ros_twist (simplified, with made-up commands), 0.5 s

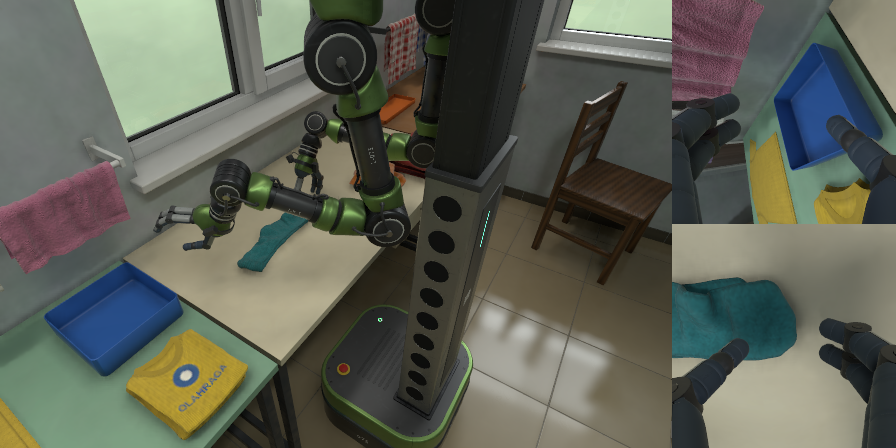R 411 -56 212, 0 0 -100, 0 -100 0, 57, tips 0 -38 146, 12 36 147, -12 37 147. L 415 435 376, 78 45 -44, -29 -37 -88, 70, tips 0 44 146, 12 -44 147, -12 -43 147. Base. Camera -327 809 979, 46 -63 -62, -82 -57 -3

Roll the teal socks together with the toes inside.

right_twist: {linear: {x: -0.002, y: 0.004, z: -0.014}, angular: {x: 0.00, y: 0.00, z: 0.00}}
right_gripper: {position: 0.055}
right_thumb: {thumb_x: 0.000, thumb_y: 0.005, thumb_z: -0.001}
right_index: {index_x: 0.000, index_y: -0.003, index_z: -0.001}
right_middle: {middle_x: 0.000, middle_y: -0.003, middle_z: -0.001}
left_twist: {linear: {x: 0.000, y: 0.000, z: 0.000}, angular: {x: 0.00, y: 0.00, z: 0.00}}
left_gripper: {position: 0.070}
left_thumb: {thumb_x: 0.000, thumb_y: 0.000, thumb_z: 0.000}
left_index: {index_x: 0.000, index_y: 0.000, index_z: 0.000}
left_middle: {middle_x: 0.000, middle_y: 0.000, middle_z: 0.000}
cmd_vel: {linear: {x: 0.000, y: 0.000}, angular: {z: 0.000}}
